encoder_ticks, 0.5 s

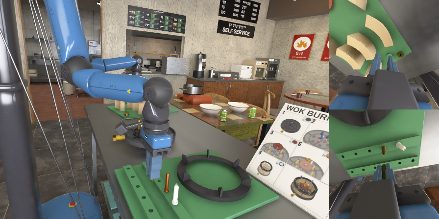R joints 60 10 83 0 -93 -59, 291 -583 917, 0 -1 -100, -2 -100 1, 13. L joints 1 13 88 0 -101 -41, 514 221 962, 0 0 -100, -64 -77 0, 23. Torso joints 845. Base. Camera 92 -998 1226, 45 85 -27, 89 -45 7
2730,2167,2991,2045,989,1381,13,2055,2192,3050,2046,903,1585,23,845,0,0,2048

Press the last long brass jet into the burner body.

2502,2049,3159,2045,937,1647,0,2056,2192,3050,2046,903,1584,23,845,0,0,2048
